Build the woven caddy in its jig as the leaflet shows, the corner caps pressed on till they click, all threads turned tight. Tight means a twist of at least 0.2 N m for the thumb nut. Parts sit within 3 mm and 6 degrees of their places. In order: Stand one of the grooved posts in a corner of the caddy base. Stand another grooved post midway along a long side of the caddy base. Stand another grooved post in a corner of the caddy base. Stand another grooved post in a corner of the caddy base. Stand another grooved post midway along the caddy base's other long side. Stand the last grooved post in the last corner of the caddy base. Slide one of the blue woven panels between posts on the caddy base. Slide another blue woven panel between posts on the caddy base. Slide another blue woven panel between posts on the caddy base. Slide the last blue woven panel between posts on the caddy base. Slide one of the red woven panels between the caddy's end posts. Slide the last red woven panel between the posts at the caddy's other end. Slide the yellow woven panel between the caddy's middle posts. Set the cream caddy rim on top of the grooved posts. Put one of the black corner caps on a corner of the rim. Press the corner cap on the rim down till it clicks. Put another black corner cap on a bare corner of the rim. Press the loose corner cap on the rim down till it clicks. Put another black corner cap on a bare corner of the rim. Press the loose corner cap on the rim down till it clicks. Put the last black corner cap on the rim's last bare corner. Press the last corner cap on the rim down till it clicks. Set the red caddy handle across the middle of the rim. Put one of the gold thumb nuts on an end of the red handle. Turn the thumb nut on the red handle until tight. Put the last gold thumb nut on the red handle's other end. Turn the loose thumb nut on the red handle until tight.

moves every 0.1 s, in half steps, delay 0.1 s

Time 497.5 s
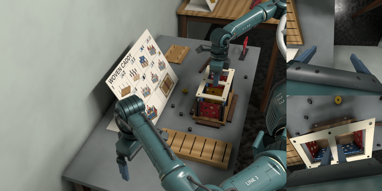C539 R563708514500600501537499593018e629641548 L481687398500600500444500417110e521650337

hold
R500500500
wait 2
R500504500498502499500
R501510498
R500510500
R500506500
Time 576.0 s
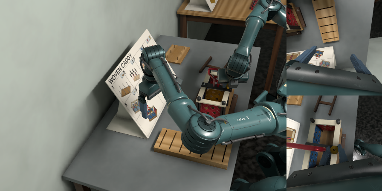C539 R574709511502585552600500496024e612638542 L498687459500600500430500429110e526650391

R498500499500466500509
R497500501500438500500e522484520
R496500500500416500500
R496500498500402500500
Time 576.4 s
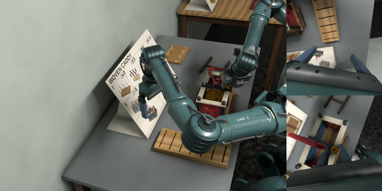C539 R574709511486585550596500527033e615637545 L498687459500600500430500429110e526650391

R494500498500396500500
R494500498500394500500
R497502497500392500500e578514577
R498502495500392500500
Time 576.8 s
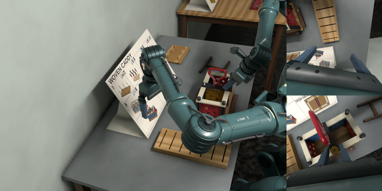C539 R573709510454586523544500590033e630637561 L498687459500600500430500429110e526650391

R500500496500394500500e588526569
R500500496500402500500e579516550
R500500496500410500500
R498498495500416500500
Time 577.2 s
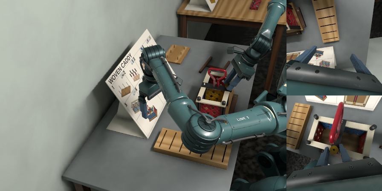C539 R573709510449586491483500599033e643640571 L498687459500600500430500429110e526650391

R500500496500420500500
R502500496499426502500
R502500496499440502500
R501500498501460503500
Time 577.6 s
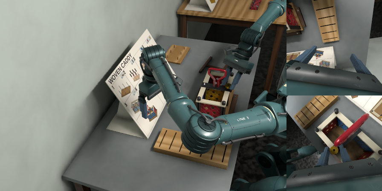C539 R573709509462585464432501573033e650649577 L498687459500600500430500429110e526650391

R500500500502492501500
R500500500500524500490
R499500502500554500500
R499500502501572498500
